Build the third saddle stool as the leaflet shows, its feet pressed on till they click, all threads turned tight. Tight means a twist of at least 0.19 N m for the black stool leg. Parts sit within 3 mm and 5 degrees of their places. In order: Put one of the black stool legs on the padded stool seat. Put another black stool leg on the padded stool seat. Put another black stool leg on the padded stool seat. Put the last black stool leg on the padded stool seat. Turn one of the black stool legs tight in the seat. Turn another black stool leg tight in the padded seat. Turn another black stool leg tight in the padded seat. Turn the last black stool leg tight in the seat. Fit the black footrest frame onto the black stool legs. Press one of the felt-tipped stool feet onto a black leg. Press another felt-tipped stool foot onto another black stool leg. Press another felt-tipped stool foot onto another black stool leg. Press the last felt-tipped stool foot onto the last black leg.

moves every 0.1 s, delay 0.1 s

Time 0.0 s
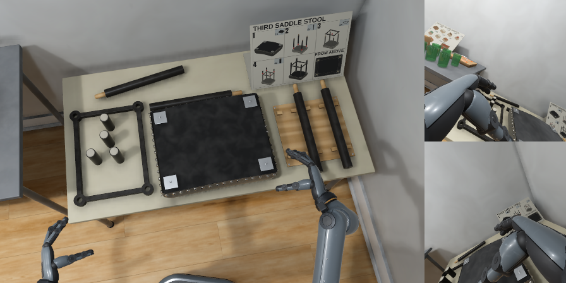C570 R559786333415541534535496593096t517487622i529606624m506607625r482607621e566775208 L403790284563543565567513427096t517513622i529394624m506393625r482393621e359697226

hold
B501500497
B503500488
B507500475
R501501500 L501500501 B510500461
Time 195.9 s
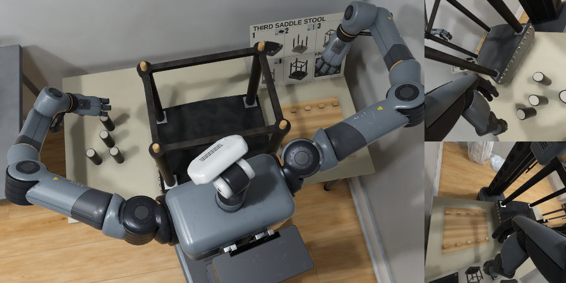C570 R607794435513593536446537424053t517512623i527581624m506581624r484582621e624721356 L395830403485593535401488488053t517488624i527419625m506418625r484418621e390737313

L496550521505483494500
L497544516505485494500
L498534510505488496500
L499526505503491497500
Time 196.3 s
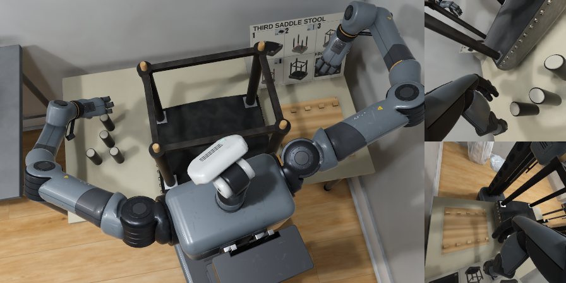C570 R607794435513593536446537424053t517512623i527581624m506581624r484582621e624721356 L394848410485592536406497467053t517488624i527419625m506418625r484418621e392751317

L500515502502495498500
L501507501
L500503500
L500502500
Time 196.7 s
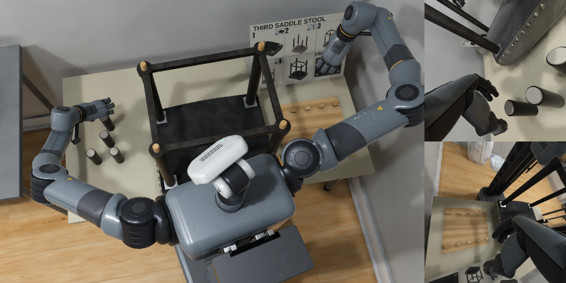C570 R607794435513593536446537424053t517512623i527581624m506581624r484582621e624721357 L394854411485592537408500461053t517488624i527419625m506418625r484418621e393758317

hold
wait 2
L501505499
L501512498
L501517497
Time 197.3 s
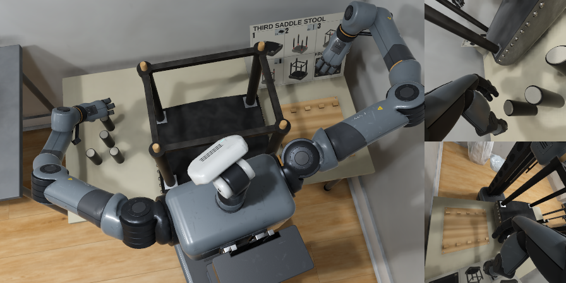C570 R607794435513593536446537424053t517512623i527581624m506581624r484582621e624721357 L394854411485591537408500462053t517488624i527419625m506418625r484418621e393758317

L500519497t500496500i500502500m500503500r500503500
L500520498t500495500m500501500
L500520498501500501500t501489499i500505499m500503499r501506500
L501517499t500496500m500505500r500504500
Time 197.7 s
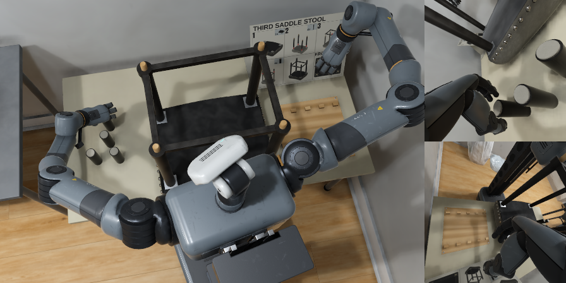C570 R607794435513593536446537424053t517512623i527581624m506581624r484582621e624721357 L394863410485591537408500462049t517485624i527420625m506420625r484420621e396765318

L500514499t500496500i499505500r500505500
L500507500t500497500i500504500m500505500r500505500
L500503500i500504500m500505500r500505500
Lt500496500i500505500m500505500r500505500
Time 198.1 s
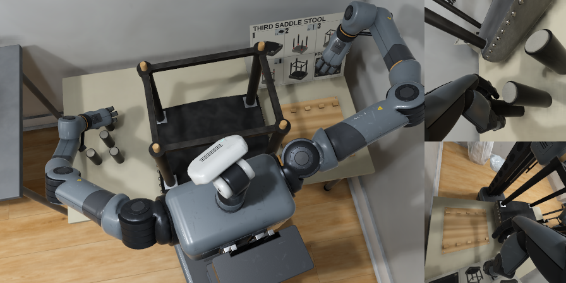C570 R607794435513593536446537424053t517512623i527581624m506581624r484582621e624721357 L394868410484591538408500462036t517478624i526426625m506426625r485427621e398770319

Li500505500m500501500r500505500
Lt500501500i500505500m500499500r500505500
Lt500496499i500502499m500502499
Lt501486497i500506499m500505499
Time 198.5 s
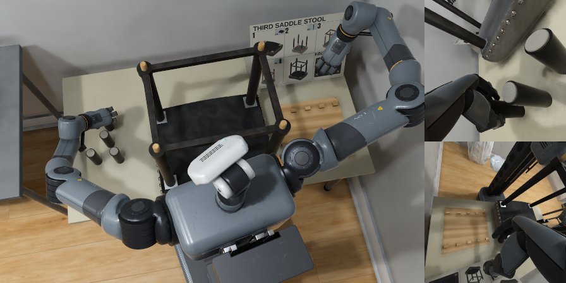C570 R607794435513593536446537424053t517512623i527581624m506581624r484582621e624721357 L394868410484591538408500462033t517478624i526430625m506427625r486433621e398770319

L500499500t501481496i499507498m500506499
L500497500t501484496i499508498
L500493500t502484496i499509498m500508498r500501500e497491501
L500487500t502485496
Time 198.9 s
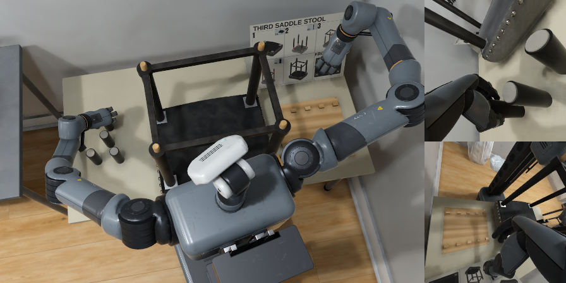C570 R607794435513593536446537424053t517512623i527581624m506581624r484582621e624721357 L394868410484591538408500462029t517475623i526431625m506427625r486435621e397768319

L501482500
L500480500t502484496i499510498
L500481500t502481495i499511497m500509497
L500488500t502479494i499512497m500510497
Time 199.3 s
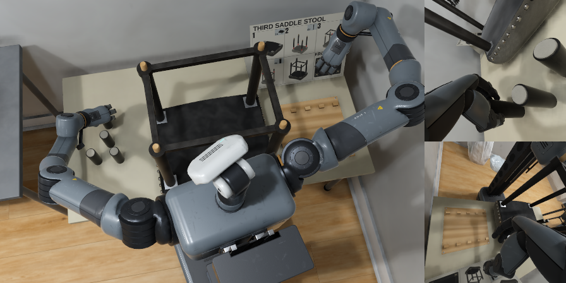C570 R607794435513593536446537424053t517512623i527581624m506581624r484582621e624720357 L394860410484591538408500461029t517475623i526431625m506427625r486435621e394761317

Lt502478493i499513496
hold
hold
L505484506497503498500
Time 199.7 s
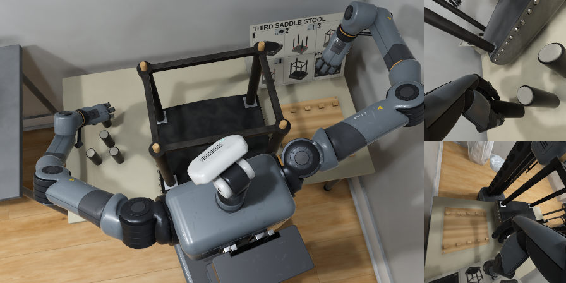C570 R607794435513593535446537424053t517512623i527581624m506581624r484582621e624720357 L394858410484591538408500462029t517475623i526431624m506428625r486435621e394760317

L511468512495506497500
L518455520495508497500
L525450524495508496500
L529446526495508495500
